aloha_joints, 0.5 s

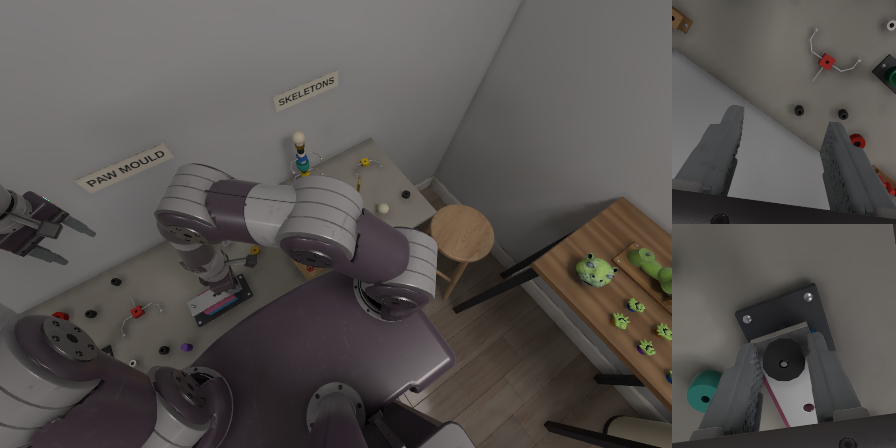R joints -47 48 35 80 0 17 -34, 332 99 77, 0 0 -100, -99 16 0, 35. L joints 15 27 6 97 1 49 13, 466 298 338, 1 -1 -100, -48 88 -1, 58. Torso joints 834. Base. Camera -5 -31 888, 37 -24 -90, -53 -85 0
[0.266, 0.479, 0.099, 1.699, 0.013, 0.858, 0.228, 0.62, -0.813, 0.839, 0.603, 1.394, 0.008, 0.304, -0.601, 0.37, 0.834, 0.000, 0.000, 0.000]

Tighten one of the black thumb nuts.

[0.266, 0.479, 0.099, 1.699, 0.013, 0.858, 0.228, 0.62, -0.816, 0.840, 0.604, 1.395, -0.016, 0.301, -1.034, 0.37, 0.834, 0.000, 0.000, 0.000]
